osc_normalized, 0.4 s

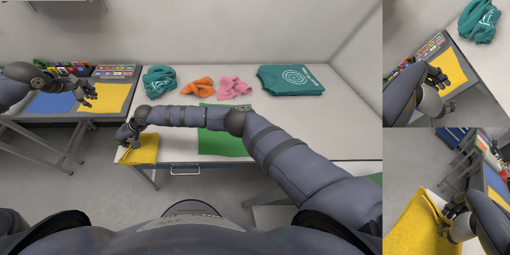R 410 269 862, 0 4 -100, -1 100 4, 22, tips 15 28 125, 21 65 125, 4 65 126, -12 62 122, -28 65 110. L 544 419 1003, 0 0 -100, -100 0 0, 31, tips 15 -24 124, 21 -70 125, 4 -70 125, -12 -71 122, -28 -73 109. Base. Head 0 56. Camera 121 0 1427, 56 0 -83, 0 -100 0

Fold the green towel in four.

[0.002, 0.018, 0.016, -0.048, -0.012, 0.001, 0.24, 0.010, -0.026, 0.000, 0.000, 0.055, 0.000, 0.000, 0.046, 0.001, 0.000, 0.065, 0.001, -0.001, 0.061, 0.001, 0.000, 0.000, 0.000, 0.000, 0.000, 0.000, 0.34, 0.000, 0.000, 0.000, 0.000, 0.000, 0.000, 0.000, 0.000, 0.000, 0.000, 0.000, 0.000, 0.000, 0.000, 0.000, 0.000, 0.000, 0.000, 0.000, 0.000]
